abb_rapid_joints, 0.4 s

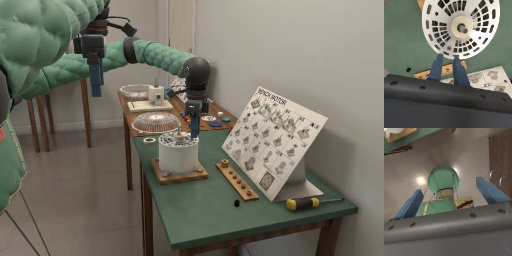R joints 127 54 -86 132 -51 100 -98, 453 -184 369, 0 0 -100, 0 -100 0, 110. L joints 104 27 -96 101 102 -88 -134, 743 -13 162, 0 0 -100, 46 89 0, 22. Torso joints 515. Camera 512 -947 540, 21 91 -35, 98 -22 3
T_ROB_R: MoveAbsJ [127.2,54.4,-86.5,132.1,-51.2,99.6,-98.3], vmax, fine, tool0;
T_ROB_R: g_MoveTo 110.0;
T_ROB_L: MoveAbsJ [104.4,27.1,-96.1,101.1,102.3,-87.9,-134.3], vmax, fine, tool0;
T_ROB_L: g_MoveTo 21.5;
Set_torso [515.3];

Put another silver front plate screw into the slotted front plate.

T_ROB_R: MoveAbsJ [127.2,54.4,-86.5,132.1,-51.2,99.5,-98.2], vmax, fine, tool0;
T_ROB_L: MoveAbsJ [104.6,24.1,-97.2,95.6,102.4,-87.2,-120.0], vmax, fine, tool0;
T_ROB_L: g_MoveTo 22.9;
